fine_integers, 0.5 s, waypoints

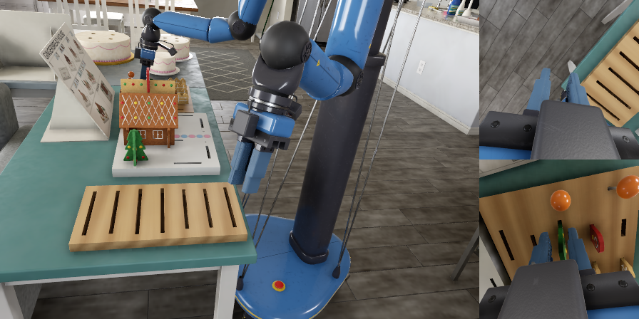R 457 -454 91, 17 -3 -98, -16 -99 0, 26. L 413 448 217, 28 19 -94, 31 -94 -10, 26. Base. Camera 625 903 549, -35 -79 -50, -93 35 9
45676,-45391,9106,31082,-2570,2721,2590,41304,44800,21744,-29201,-4477,-4628,2594,0,0,0

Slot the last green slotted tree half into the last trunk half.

45676,-45391,8906,31079,-2404,2675,790,41281,44809,21747,-29258,-4304,-4645,2594,7,2,7
